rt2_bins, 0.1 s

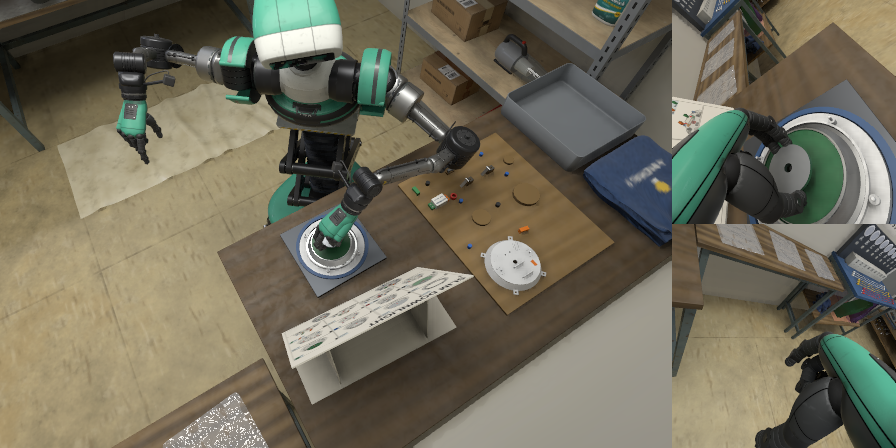R 398 -382 1013, 0 0 -100, 100 1 0, 55, tips 15 -1 125, 15 94 125, 6 43 74, -10 40 66, -22 39 60. L 526 144 864, 0 -2 -100, -73 69 -1, 49, tips 15 -15 124, 24 -79 126, 7 -79 125, -10 -43 56, -22 -42 51. Base. Camera 1045 279 1870, -49 -11 -87, -17 98 -3

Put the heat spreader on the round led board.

0 128 128 128 128 128 128 110 128 128 128 128 128 128 128 128 128 128 128 128 128 128 128 128 128 127 128 128 128 164 128 128 128 128 128 128 128 128 128 128 128 128 128 128 128 128 128 128
